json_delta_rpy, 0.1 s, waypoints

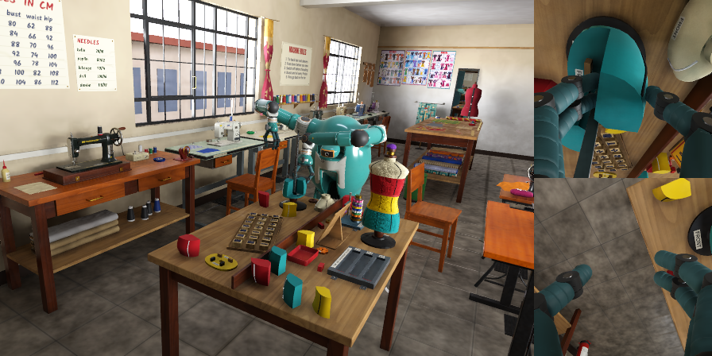R 292 -331 1074, 1 -1 -100, 37 93 0, 62, tips 0 -40 145, 12 39 146, -12 39 146. L 388 -60 928, 22 4 -97, -13 99 1, 43, tips 0 30 145, 12 -28 147, -12 -32 147. Base. Camera 2203 740 1492, -84 -47 -27, -51 86 5

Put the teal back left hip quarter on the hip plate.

{"right": {"rotation": {"roll": -0.1, "pitch": 0.0, "yaw": -0.5}, "thumb": {"thumb_x": 0.0, "thumb_y": 0.1, "thumb_z": 0.0}, "index": {"index_x": 0.0, "index_y": 0.3, "index_z": 0.0}, "middle": {"middle_x": 0.0, "middle_y": 0.4, "middle_z": 0.0}}, "left": {"position": {"x": 0.0, "y": 0.0, "z": -4.0}, "grip": 0.22, "thumb": {"thumb_x": 0.0, "thumb_y": -17.6, "thumb_z": -5.0}, "index": {"index_x": 0.0, "index_y": 12.8, "index_z": -3.0}, "middle": {"middle_x": 0.0, "middle_y": 14.7, "middle_z": -3.0}}, "base": {"forward": 0.1, "left": -0.1, "turn_left": 0.0}}
